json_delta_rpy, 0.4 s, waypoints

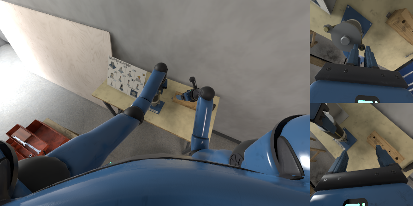R 524 -233 292, 56 22 -80, 40 -92 2, 80. L 596 -78 241, 0 0 -100, -14 -99 0, 20. Base. Camera 98 -5 922, 51 -4 -86, -7 -100 0

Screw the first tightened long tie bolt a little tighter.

{"right": {"position": {"x": 0.1, "y": 0.0, "z": -0.1}}, "left": {"position": {"x": 1.1, "y": 1.1, "z": 23.1}, "rotation": {"roll": 0.0, "pitch": 0.0, "yaw": 7.7}}, "base": {"forward": 0.1, "left": -0.1, "turn_left": 0.0}}
